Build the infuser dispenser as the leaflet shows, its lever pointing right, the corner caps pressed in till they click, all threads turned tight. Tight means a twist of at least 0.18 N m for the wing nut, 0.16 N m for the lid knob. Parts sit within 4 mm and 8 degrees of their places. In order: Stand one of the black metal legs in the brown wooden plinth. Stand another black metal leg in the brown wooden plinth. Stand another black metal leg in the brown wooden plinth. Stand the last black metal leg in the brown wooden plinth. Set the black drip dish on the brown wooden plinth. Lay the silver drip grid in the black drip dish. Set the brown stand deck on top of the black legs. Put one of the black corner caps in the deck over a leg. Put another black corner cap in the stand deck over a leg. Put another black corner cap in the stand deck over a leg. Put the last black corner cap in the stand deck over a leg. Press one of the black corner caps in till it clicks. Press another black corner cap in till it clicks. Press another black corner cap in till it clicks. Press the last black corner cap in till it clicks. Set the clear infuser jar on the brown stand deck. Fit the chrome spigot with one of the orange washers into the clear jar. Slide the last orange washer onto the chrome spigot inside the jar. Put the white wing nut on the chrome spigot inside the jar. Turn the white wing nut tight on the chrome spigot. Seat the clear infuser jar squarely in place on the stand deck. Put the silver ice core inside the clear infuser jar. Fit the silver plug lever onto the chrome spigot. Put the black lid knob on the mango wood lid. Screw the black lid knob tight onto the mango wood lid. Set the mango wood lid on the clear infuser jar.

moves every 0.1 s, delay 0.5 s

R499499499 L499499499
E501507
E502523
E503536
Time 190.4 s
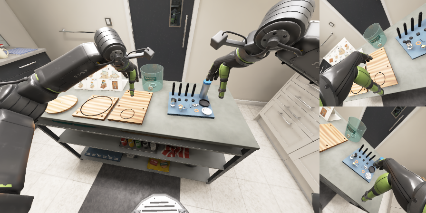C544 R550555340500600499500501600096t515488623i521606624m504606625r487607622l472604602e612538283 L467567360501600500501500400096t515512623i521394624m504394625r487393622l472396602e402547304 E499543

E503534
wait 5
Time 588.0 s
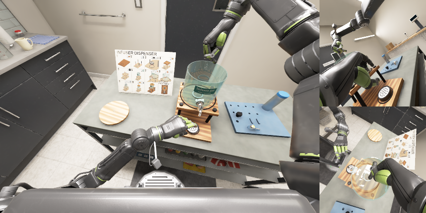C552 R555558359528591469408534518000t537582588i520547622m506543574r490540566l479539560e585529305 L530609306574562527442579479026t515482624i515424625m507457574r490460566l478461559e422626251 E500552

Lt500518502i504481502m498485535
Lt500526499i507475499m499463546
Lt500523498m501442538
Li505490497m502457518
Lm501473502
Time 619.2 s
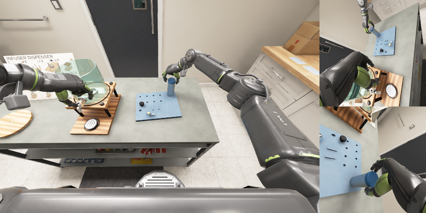C552 R517614396507599516409500541056t515511624i524581625m506583625r490540566l479539560e569562313 L421577322488599512429500430026t515482624i515425625m506456575r490460566l478461559e362551246 E500552

Ri500495500m500495500
Ri500495500m500495500
Ri500501500m500495500
Rt501506500i499499500m500499500
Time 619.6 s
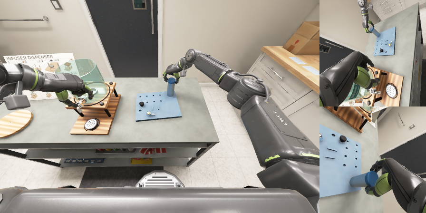C552 R517614396507599516409500541051t515511624i524576625m506578625r490540566l479539560e569562313 L421577322488599512429500430026t515482624i515425625m506456575r490460566l478461559e362551246 E500552

Rt501514499i499496499m500498499r500501498l500500498
Rt501520498i499492498m500494498r500500497l501500497
Ri499491498m500492497
Rt501518498i499489498m500490497r500500497l501501497
R501498498r500500497 L502500499
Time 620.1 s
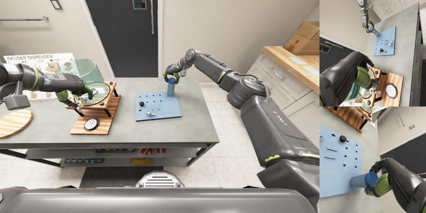C552 R517614396507599516409500541048t515510624i524573625m506573625r490540566l479539560e569562313 L421577322488599512429500430026t515482624i515425625m506456575r490460566l478461559e362551246 E500552

R501494498l501500498 L507505502501504500500
R502490498t501519497r500500497l500500498 L514512505503509500500
R506482492500501500500e514490497 L522519508504514501500
R513477483500503500500i499491498r500501497l500500498e529486494 L528523510505517501500
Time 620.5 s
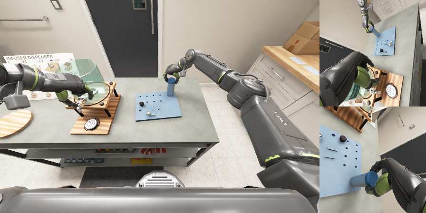C552 R517614396507599516409500541045t515513624i524572625m506574625r490540563l479539557e569562313 L421577322488599512429500430026t515482624i515425625m506456575r490460566l478461559e362551246 E500552

R523478472500504500500 L530525511506519501500
R529483464500505500500l500501498 L530525511506519501500
R533486460500506500500r499501499 L530526512506519500500
R532487460500506500500 L529526512505519500500
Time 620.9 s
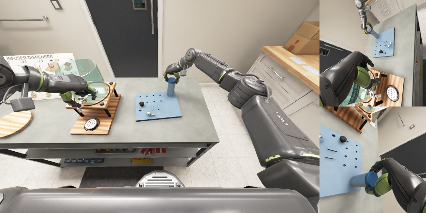C552 R518610395507599516409500542045t515513624i524572625m506573625r490540559l479540554e572560313 L427582324489598517421502439026t515482624i515425625m506456575r490460566l478461559e363555250 E500552

R531488460500506500500 L528526512505519501500
R531488460499506500500r500501499l500501499e538491469 L528526512506519501500
R532488460499506500500e535490467 L528526512506519500500
R532487460500506500500 L528526512506519500500
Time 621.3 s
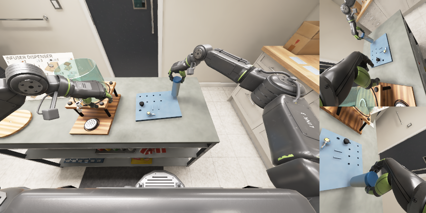C552 R527603383508598515412500547044t515513624i524572625m506573625r491541557l479540552e592555304 L438591330493596526408504460026t515482624i515425625m506456575r490460566l478461559e367567260 E500552

R531487461500506500500 L528525512506518501500
R531487461499506500500 L528526513506519501500
R532488461499506500500 L527526513506519501500
R531488461500506500500 L527526513506519500500
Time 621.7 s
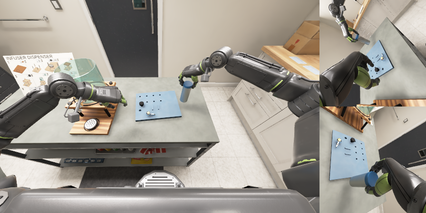C552 R540599366510598515416500555044t515513624i524572625m506573625r490542556l478541551e609552290 L450603336501594534401505488026t515482624i515425625m506456575r490460566l478461559e374578269 E500552

R531488461500506500500 L527526513506519500500
R530487462499506500500 L526525513506518501500
R525489468499505500500 L521520510505515501500
R517492476500504500500 L515515507503511500500
